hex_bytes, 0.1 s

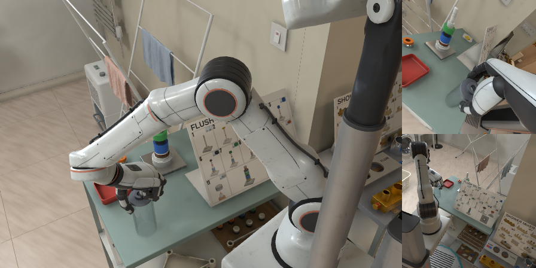R -210 898 802, 0 100 1, 74 0 67, 62, tips 21 25 176, 34 109 178, 9 108 178, -14 61 80, -31 59 72. Base. Camera 1035, -2 62 78, 100 3 0

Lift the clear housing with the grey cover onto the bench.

8008008008008008008447FE7DF801803820800800820801800800800800800800800800800
